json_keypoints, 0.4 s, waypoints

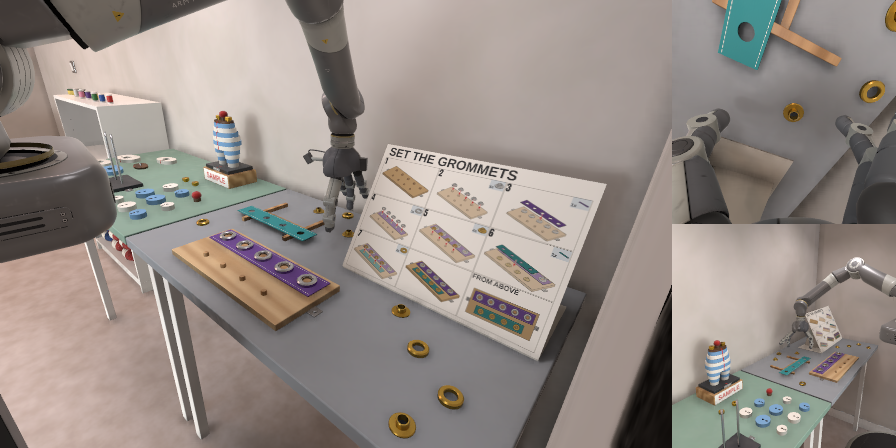R 685 111 72, 0 0 -100, 87 49 0, 131, tips 0 -78 176, 30 125 157, 0 76 179, -30 125 157. Camera 108 -553 435, 59 70 -41, 77 -64 1
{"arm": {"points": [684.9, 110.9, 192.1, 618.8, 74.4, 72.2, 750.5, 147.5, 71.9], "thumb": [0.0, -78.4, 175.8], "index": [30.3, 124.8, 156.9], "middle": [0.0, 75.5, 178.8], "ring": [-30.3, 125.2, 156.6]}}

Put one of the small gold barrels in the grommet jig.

{"arm": {"points": [689.5, 109.4, 190.7, 637.8, 74.3, 70.7, 740.7, 144.7, 70.6], "thumb": [0.0, -67.4, 176.0], "index": [30.3, 124.8, 157.1], "middle": [0.0, 58.3, 178.2], "ring": [-30.3, 124.6, 157.0]}}
